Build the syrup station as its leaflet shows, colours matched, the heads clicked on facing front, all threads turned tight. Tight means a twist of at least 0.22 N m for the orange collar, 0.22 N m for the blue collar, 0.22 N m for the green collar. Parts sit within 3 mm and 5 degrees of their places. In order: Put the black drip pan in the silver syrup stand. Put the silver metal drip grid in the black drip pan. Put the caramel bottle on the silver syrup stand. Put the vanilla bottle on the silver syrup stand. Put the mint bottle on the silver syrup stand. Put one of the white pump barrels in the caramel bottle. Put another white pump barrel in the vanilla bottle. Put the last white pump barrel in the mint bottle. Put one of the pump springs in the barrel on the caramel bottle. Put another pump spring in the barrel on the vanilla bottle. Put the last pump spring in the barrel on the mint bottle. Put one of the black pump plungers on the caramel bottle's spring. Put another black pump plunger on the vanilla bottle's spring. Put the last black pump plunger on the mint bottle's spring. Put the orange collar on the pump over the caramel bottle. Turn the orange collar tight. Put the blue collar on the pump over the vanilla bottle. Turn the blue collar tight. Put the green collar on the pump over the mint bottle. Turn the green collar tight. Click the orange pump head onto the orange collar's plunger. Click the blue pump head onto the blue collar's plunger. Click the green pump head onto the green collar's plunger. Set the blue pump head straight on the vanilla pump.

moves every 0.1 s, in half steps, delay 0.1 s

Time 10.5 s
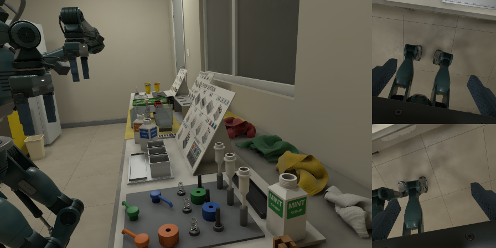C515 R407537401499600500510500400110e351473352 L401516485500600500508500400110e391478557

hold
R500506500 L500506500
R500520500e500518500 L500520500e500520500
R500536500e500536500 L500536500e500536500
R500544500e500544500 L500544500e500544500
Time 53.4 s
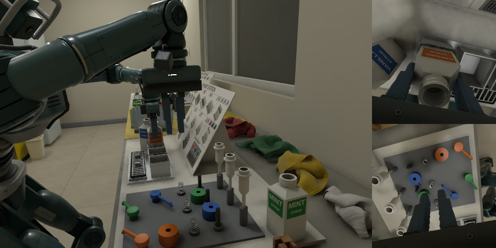C515 R492536372500600500402500482013e441508325 L465573482500600499519499402055e417514540

hold
L500500500500500500510
hold
hold
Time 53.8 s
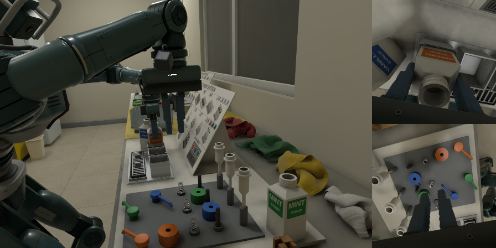C515 R492536372500600500402500482013e441508325 L465573482500600500519500402057e417514540

L500500500
L500482500
L500450500
L498422504500498500511
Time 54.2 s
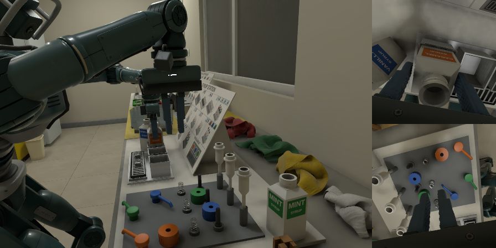C515 R492536372500600500402500482013e441508325 L465572482500600500519500402065e417514540

L496408510500492500500
L487428530500468500500e479456519
L476470559500436500500
L470504575500418500500
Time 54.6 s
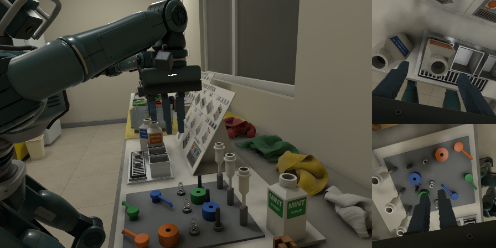C515 R492537372500600500402500482013e441508325 L464555485500600500529500404076e414505542

L470518575500414500500
L474518565500426500500
L478516553500444500500
L485512538500464502500
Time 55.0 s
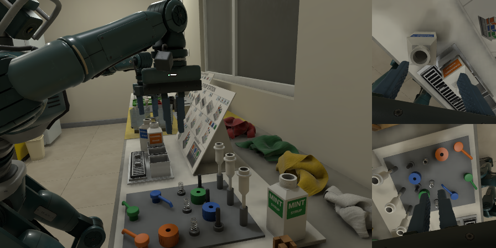C515 R492536372500600500402500482013e441508325 L457557501501600500579499438076e403505553

hold
L500502502500498500500
hold
L500500500
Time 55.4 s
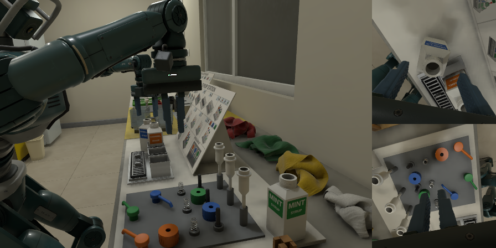C515 R492536372500600500402500482013e441508325 L455558506500600500587500452076e400506556

L498514500
L496538500500502500500
L496556500
L498562500500502500500
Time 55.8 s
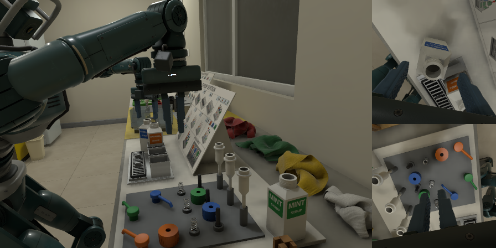C515 R492536372500600500402500482013e441508325 L455562506500600500587500451076e400508557

L500554500
L500540500
L500524500500500500474
L500510500
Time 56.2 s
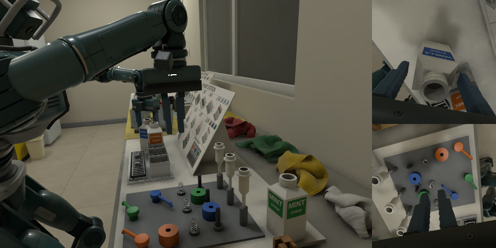C515 R492536372500600500402500482013e441508325 L455574506500600500587500450076e400514557

hold
hold
hold
hold
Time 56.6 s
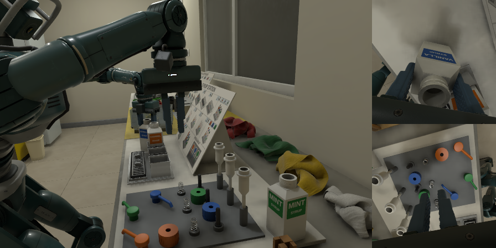C515 R492536372500600500402500482013e441508325 L455575506500600500587500450055e400514557

L500494498500500500494
L500482498
L500454500e498470500
L500418500500502500500
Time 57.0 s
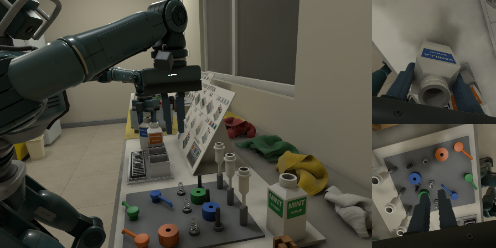C515 R492536372500600500402500482013e441508325 L455572505500600500587500450055e400513557

L502390492500510500500
L507374480500524500500
L513376460500534500500
L520388437500540500500
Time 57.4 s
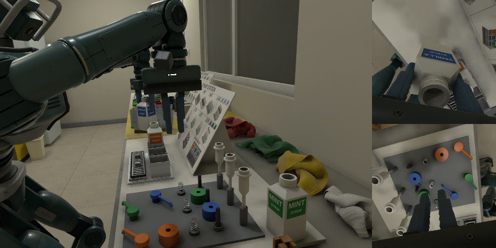C515 R492536372500600500402500482013e441509325 L456547502501600500580499440055e401503555

L526410415502544500500
L533436395502546500500
L537476385500546500500e565478410
L537524385500546500500e559502414
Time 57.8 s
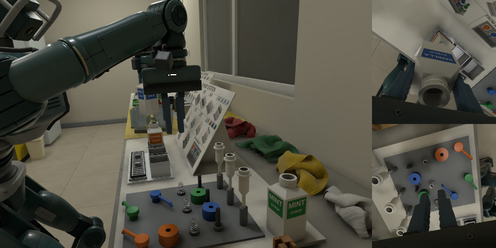C515 R492536372500600500402500482013e441509325 L462530482500600500555500417055e412493540

L533568405500544500500e548530431
L524602433500540500500e535552455
L515606462498532498500e523552479
L506590484498522498500
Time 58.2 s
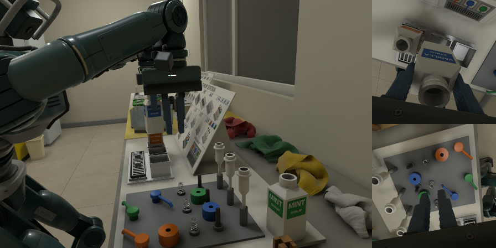C515 R492537372500600500402500482013e441508325 L468546464499600501526501403055e423497524

L502558496500512498500
L500526500500504500500
hold
hold
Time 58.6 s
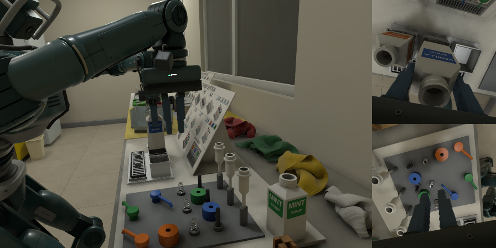C515 R492536372500600500402500482013e441508325 L469556462500600500518500402055e425504524

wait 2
L500508502
L502520502
L502540500
L502554500
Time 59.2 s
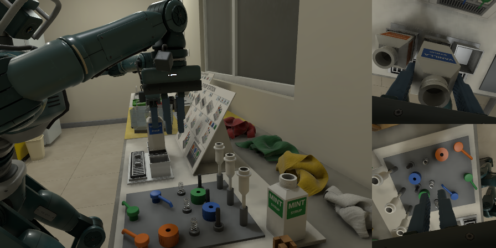C515 R492536372500600500402500482013e441508325 L469558463500600500519500402055e425505524

L500556500
L500548500
L500536500
L500524500
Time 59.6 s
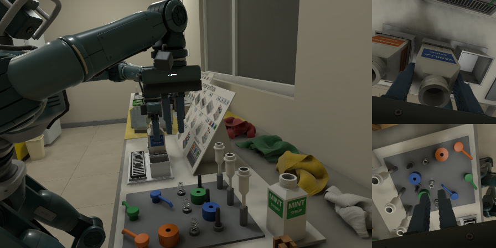C515 R492536372500600500402500482013e441508325 L469570463500600500518500402055e425511524

L500512500
hold
hold
L500500500500500500510
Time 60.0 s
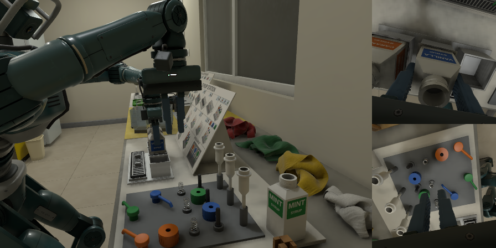C515 R492536372500600500402500482013e441508325 L469573462500600500519500402055e426513524

hold
hold
hold
R512504498500506500540 L500482500
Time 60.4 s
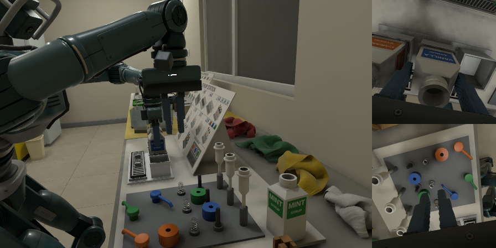C515 R492536372500600500402500482013e441508325 L469573462500600500519500402065e426513524

R534512497504518500540 L500450500
R560524494508536500540 L498420504
R586534490510556498540 L494402506
R600538489512572496539 L477410527
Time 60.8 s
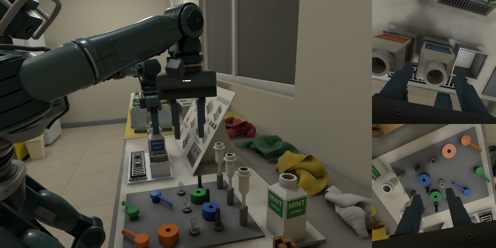C515 R502540371500600504400500502041e443508327 L469560463500600500519500402065e425508524

R604538491514582494500 L452434563
R606536491514584490500 L435458590
R606536489512584488500 L429470600
R608536487510582486500 L427478600
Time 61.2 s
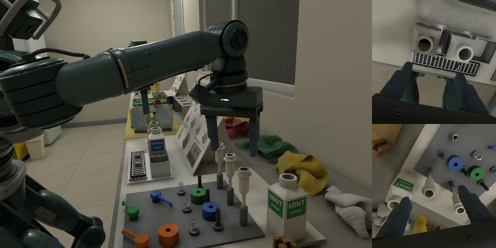C515 R525548369508599512419500559076e451509334 L458547478501600500519500402065e417501537

R608536485510578486500e541502551 L427480600
R596532487506564486500 L425484600
R574522490502544490500 L425484602e398502573
R546516493500524494500 L425486602e390504565
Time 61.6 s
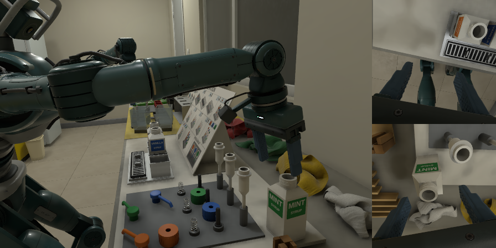C515 R546555366522597510460500591076e460510345 L442542500501600500519500402065e399501556

R520506497500510496500 L427488602e386512555
L427488600e383516545
L427488598e383516533
L435492586
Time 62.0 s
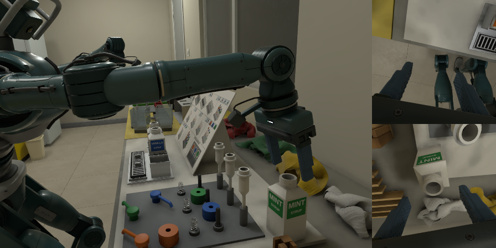C515 R550557365524597509467500594076e463511350 L426539522501600500519500402065e374503569

L452494565
L471498541
L489500518
hold
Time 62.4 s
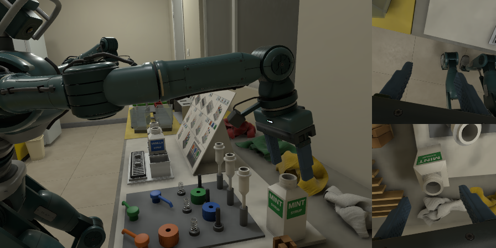C515 R550557365524597508467500594076e463511350 L417538534500600500518500402065e356506572

hold
L500500500
R496514502
R492538502500502500500
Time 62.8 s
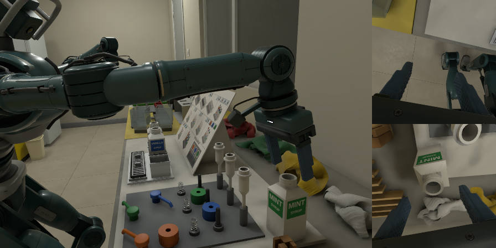C515 R550557365524597508467500594076e463511350 L417538534500600500519500402065e356506572

R492556500
R494560498
R498554500
R500540500
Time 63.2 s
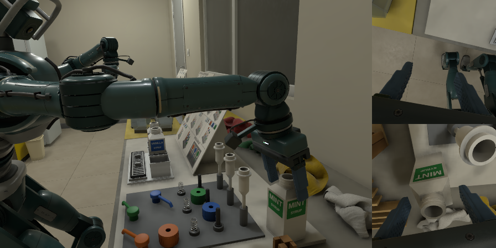C515 R549569365524597508468500595076e462515348 L417538534500600500519500402065e356506572

R500524500502500500474
hold
R500502500
hold
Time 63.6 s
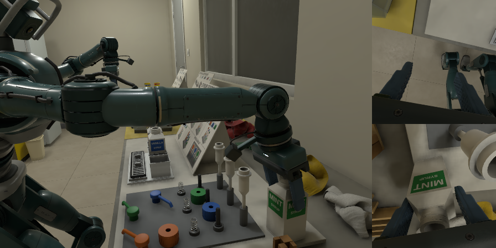C515 R549573365524597509468500595059e462517348 L417538534500600500519500402065e356506572

hold
hold
R500494502500500500494
R500482500
R500456500
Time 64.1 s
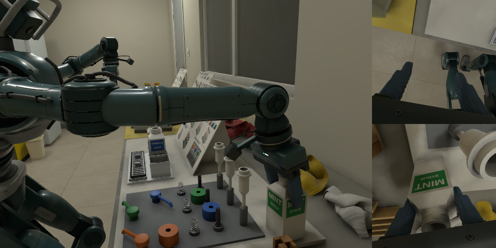C515 R549572365524597509468500595055e462517348 L417538534500600500519500402065e356506572

R500422500
R500396500498498500500
R500382500
R488382516500490500500
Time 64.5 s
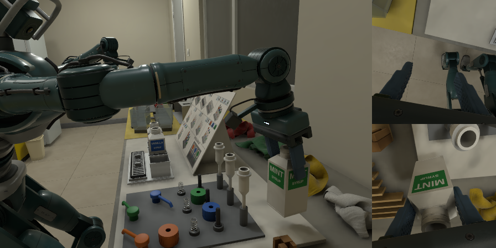C515 R549554365524597508467500594055e462512348 L417538534500600500519500402065e356506572

R467394537500478500500
R444420558500468500500
R428448578500460500500
R417472590500456502500e477496469
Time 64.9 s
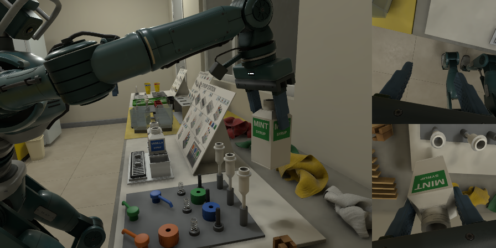C515 R540533375523596513449501586055e460504346 L417538534500600500519500402065e356506572

R411490593502454502500e481498473
R409504595502452502500
R409512595502450502500
R409518595500448502500
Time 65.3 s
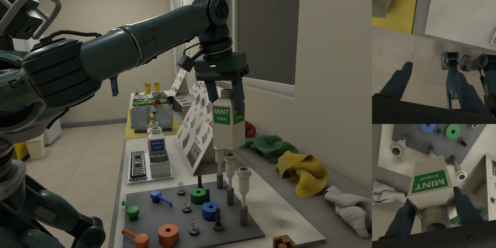C515 R520531395517596520423501563055e456503341 L417538534500600500519500402065e356506572

R409522593500448502500
R409528591502448502500
R411534591502448504500e512504514
R411536591502450502500
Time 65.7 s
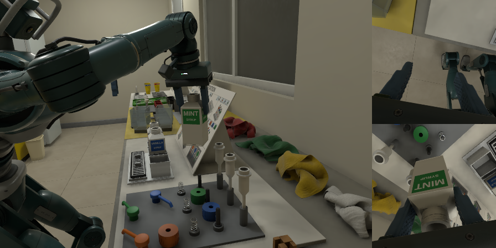C515 R501536415509597524404501529055e457505341 L417538534500600500519500402065e356506572

R411540589502454502500
R415546586502458502500
R420550582500462502500
R432550566500468500500
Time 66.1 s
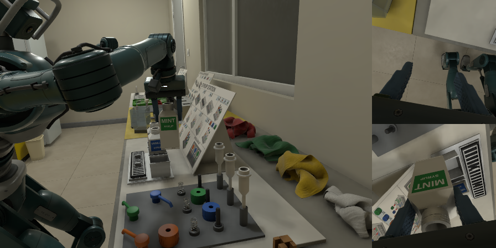C515 R483546434499597526400500495055e462507348 L417538534500600500519500402065e356506572

R455548545502478500500
R475534523502488502500
R490516508
hold
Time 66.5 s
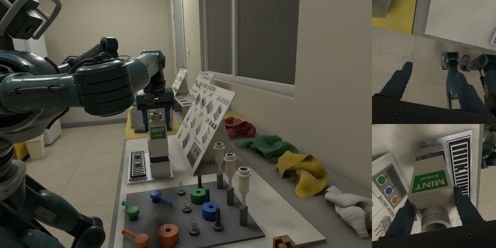C515 R474554442495597525402500481055e466511355 L417538534500600500519500402065e356506572

hold
hold
R500508500
R498518500
R498538498e498506496
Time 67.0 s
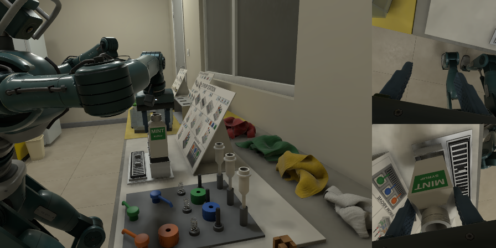C515 R474555442495597525402500481055e466511355 L417538534500600500519500402065e356506572

R498554498
R500554500
R498548500
R498536500
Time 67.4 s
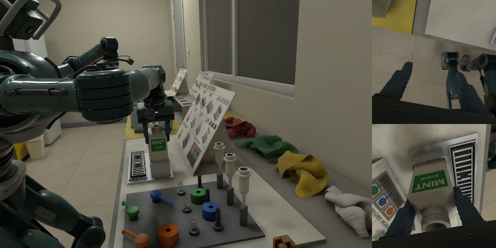C515 R474565442495597525402500481055e466514355 L417538534500600500519500402065e356506572

R500524500
R500512500
hold
hold
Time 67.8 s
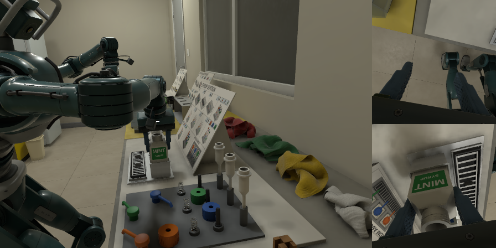C515 R474571442495597525402500482055e466517355 L417538534500600500519500402065e356506572

R498500500500500500510
hold
R500500500
hold
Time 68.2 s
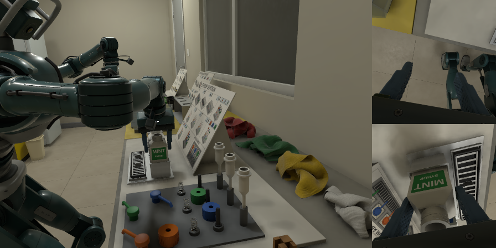C515 R473571442495597525402500481065e466517355 L417538534500600500519500402065e356506572

R500494500
R502466500
R504436498500500500475
R512414494498498500500
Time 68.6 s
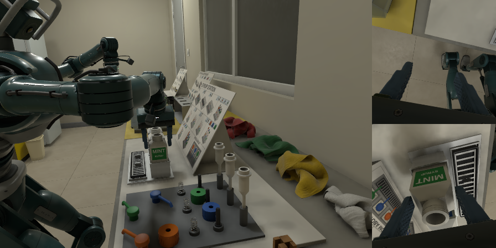C515 R474566442495597525402500481065e466516355 L417538534500600500519500402065e356506572

R526410485496492498500
R563442462490480498500
R600480439484470496500
R616500429480462493500
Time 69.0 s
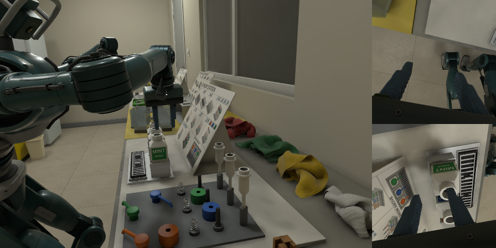C515 R484551436494598520404500471040e465509355 L417538534500600500519500402065e356506572

R616506427478458491500
R616510429480458489500e509490522
R612510433482462489500
R592508443486472490500
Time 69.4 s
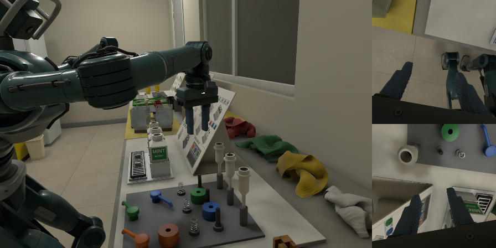C515 R509552421496600506418500443040e467508358 L417538534500600500519500402065e356506572

R567508460490482492500
R537504479
R512502494498498498500
hold
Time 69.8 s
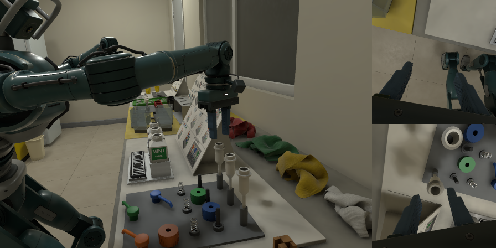C515 R520553413500600500424500434040e468508361 L417538534500600500519500402065e356506572

hold
R496512500
R494524498
R496532498
R498532500500500500478
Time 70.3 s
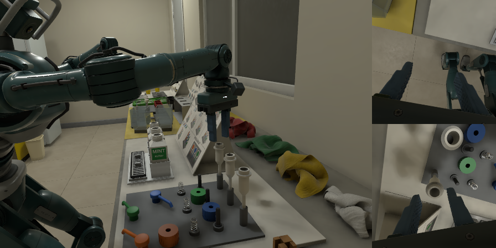C515 R520555413500600500424500435040e468509361 L417538534500600500519500402065e356506572

R500520500
hold
hold
hold
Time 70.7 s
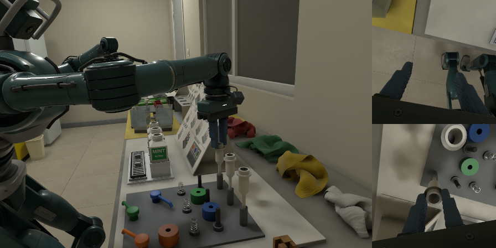C515 R520560413500600500424500435022e468510360 L417538534500600500519500402065e356506572

hold
R500498500500500500495
R500480500
R500460500
R500442500
R498432506500498500500
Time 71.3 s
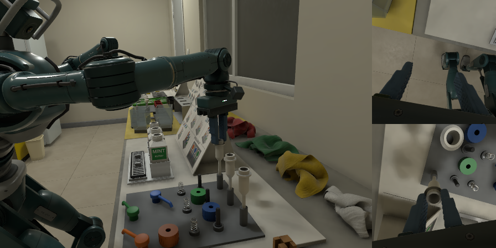C515 R520555413500600500424500435022e468509360 L417538534500600500519500402065e356506572

R475430533500490500500
R452432563500480500500
R436440584500470500500
R425452596500466502500
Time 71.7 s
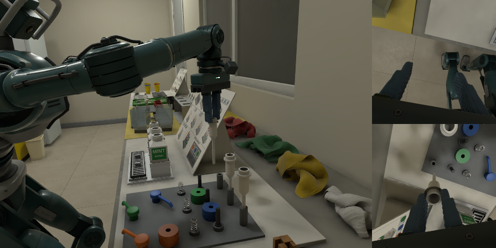C515 R514540420501600500430501429022e468503364 L417538534500600500519500402065e356506572

R421462600500462502500e506470552
R421464600500460500500e504466558
R421468600500458500500e500460564
R421470600500458502500e498464574
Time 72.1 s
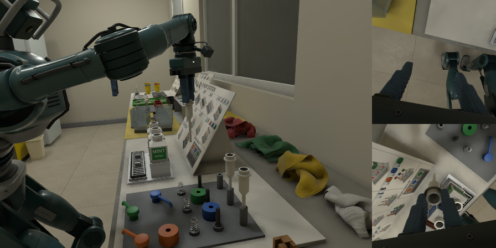C515 R498531441501600500453500412022e470496375 L417538534500600500519500402065e356506572

R421474600500460502500e496474580
R419476602502460500500e492478584
R419478600502464500500
R425482596502470500500
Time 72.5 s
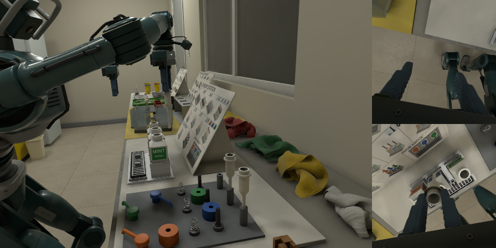C515 R480525464500600499483500401022e469490393 L417538534500600500519500402065e356506572

R440494576500478500500
R456504553500484500500
R479504527
hold
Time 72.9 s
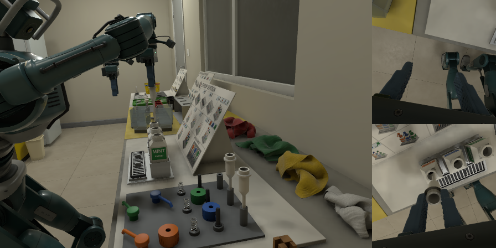C515 R467523480501600499501499400022e465487409 L417538534500600500519500402065e356506572

R500500500
hold
R500502500
R500508498
R498518498
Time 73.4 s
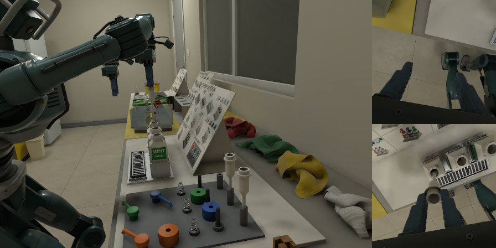C515 R466523482501600500502500400022e465488410 L417538534500600500519500402065e356506572

R496542498
R498564500
R500578500
R500578500
